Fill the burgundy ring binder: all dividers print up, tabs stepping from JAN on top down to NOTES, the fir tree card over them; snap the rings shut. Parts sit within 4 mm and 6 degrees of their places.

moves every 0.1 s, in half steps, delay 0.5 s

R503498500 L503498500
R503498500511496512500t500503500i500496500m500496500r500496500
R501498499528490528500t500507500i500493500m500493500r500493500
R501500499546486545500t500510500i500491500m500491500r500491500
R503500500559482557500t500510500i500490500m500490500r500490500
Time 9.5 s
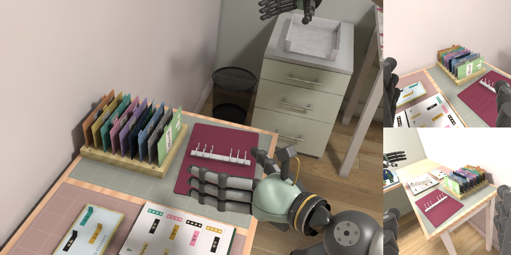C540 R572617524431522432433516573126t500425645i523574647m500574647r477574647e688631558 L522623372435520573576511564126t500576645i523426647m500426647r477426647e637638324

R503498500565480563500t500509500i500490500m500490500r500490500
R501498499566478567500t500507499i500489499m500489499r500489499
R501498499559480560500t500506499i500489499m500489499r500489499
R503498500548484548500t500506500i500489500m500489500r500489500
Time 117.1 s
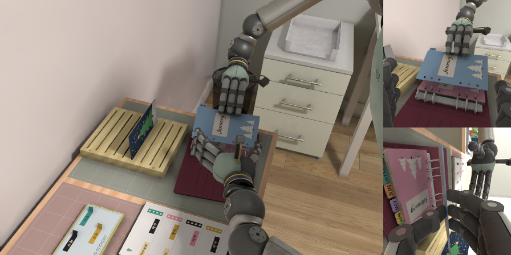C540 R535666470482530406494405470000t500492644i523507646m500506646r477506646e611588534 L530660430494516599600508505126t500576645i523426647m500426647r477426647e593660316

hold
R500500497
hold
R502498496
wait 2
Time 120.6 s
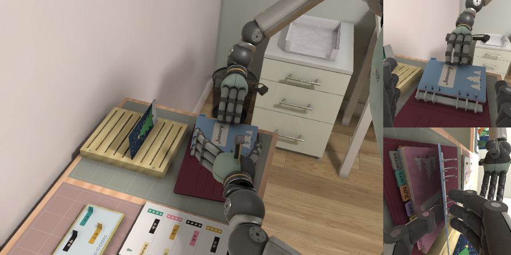C540 R535674469483542411492409459006t500487644i523511647m500511646r477510647e608588533 L530660430494516599600508505126t500576645i523426647m500426647r477426647e593660316

R499486514533492497500
R495480510525484501500r500502500
R487474501521476505500t500500501i500501500m500501500
R479470495518470508500
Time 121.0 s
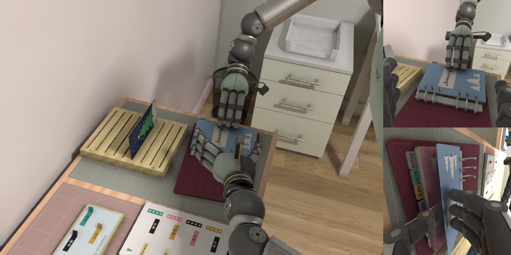C540 R535677470485562423488421439006t500487644i523511647m500511646r477510647e609585534 L530660430494516599600508505126t500576645i523426647m500426647r477426647e593660316

R469468490515468508500
R461466487515468508500m500501500
R453466483516468509500
R447464480516468509500e419480479
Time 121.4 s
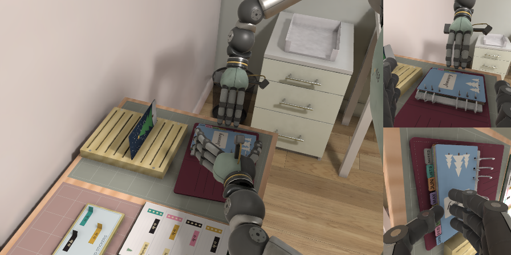C540 R535675473491578438494437423006t500487644i523511647m500511646r477511647e605582534 L530660430494516599600508505126t500576645i523426647m500426647r477426647e593660316

R443466479515468508500e417474470
R439466477515468508500
R438468475516468509500
R435470475515468511500
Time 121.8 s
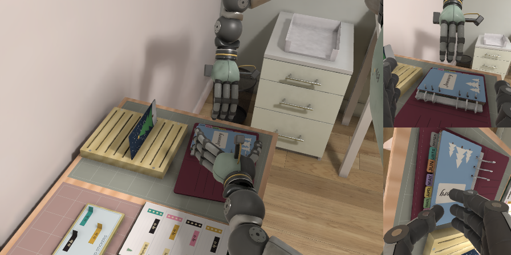C540 R526667471501585448520449417008t500487645i523512647m500512646r477512647e592581532 L530660430494516599600508505126t500576645i523426647m500426647r477426647e593660316

R432470472514468509500e415464445
R432472472515468508500e417452440
R436476474516468509500e426450435
R439478474516468509500e433450431
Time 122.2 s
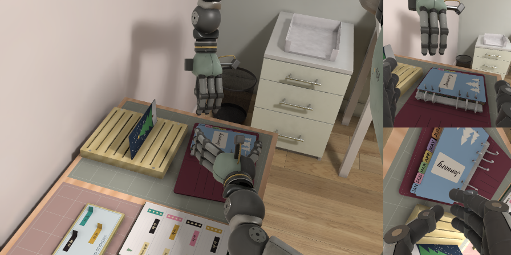C540 R514661468506590457541459419008t500487645i523512647m500512646r477512647e574575525 L530660430494516599600508505126t500576645i523426647m500426647r477426647e594659316

R440480476516468509500e439460429
R445486477515470511500e446468428
R452492479515470511500e455478435
R457494482515468511500
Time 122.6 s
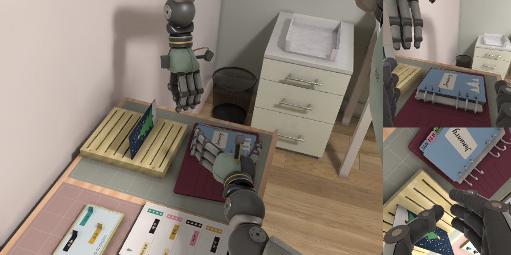C540 R499655463509595469563471428008t500487645i523512647m500512646r477512647e556566512 L530660430494516599600508505126t500576645i523426647m500426647r477426647e594659316

R465500485516468509500
R477506489516468509500
R485508489514472509500
R492508494510478508500
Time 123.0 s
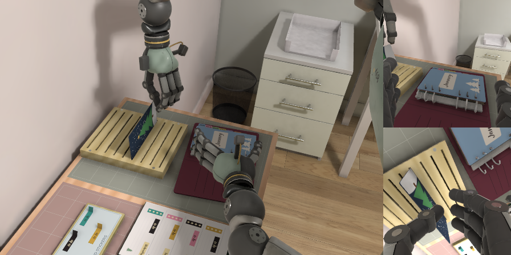C540 R484652458507599484582485445008t500487645i523512647m500512646r477512647e545558497 L530660430494516599600508505126t500576645i523426647m500426647r477426647e594660316

R497504497507488505500
R500500500503494503500
hold
hold
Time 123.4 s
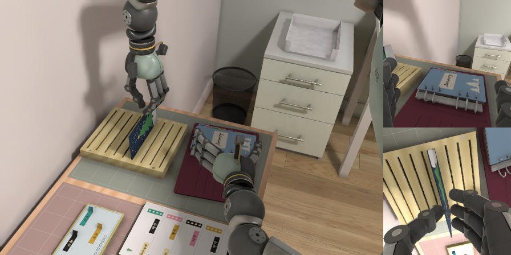C540 R478653456503600497593496465008t500487645i523512647m500512646r477512647e539556488 L530660430494516599600508505126t500576645i523426647m500426647r477426647e594659316

hold
hold
hold
R506500500
